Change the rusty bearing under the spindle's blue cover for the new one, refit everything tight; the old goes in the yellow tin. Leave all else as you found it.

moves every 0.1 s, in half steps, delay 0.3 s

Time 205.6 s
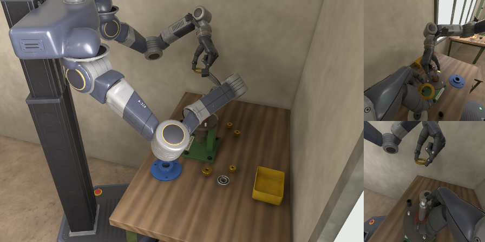C535 R524652494452586514528500596038t515510624i515583625m506543575r490540566l479539560e493621404 L519627529463587466432500573028t515483624i515426626m506455562r490458556l478459551e464629589

hold
hold
hold
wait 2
R497500499
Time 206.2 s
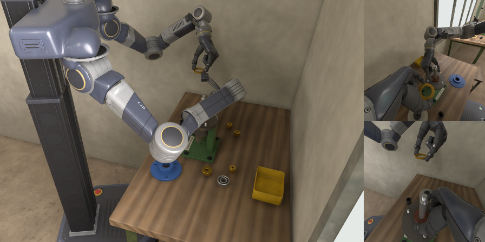C535 R524655494452587514529500596038t515510624i515583625m506543575r490540566l479539560e492623404 L519627529463587466432500573028t515483624i515426626m506455562r490458556l478459551e464629589

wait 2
R497498499
R497500499
R496508499
R496518499
R496522499500498500500
R497520499
R498518501
R498516501
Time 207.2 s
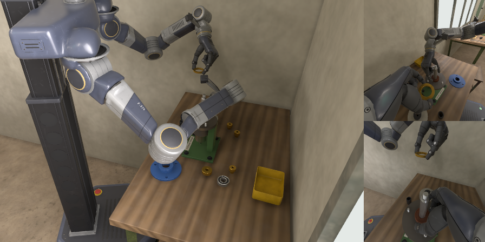C535 R523657494452587514529500596038t515510624i515583625m506543575r490540566l479539560e491625404 L519627529463587466432500573028t515483624i515426626m506455562r490458556l478459551e464629589

R497510499
hold
hold
hold
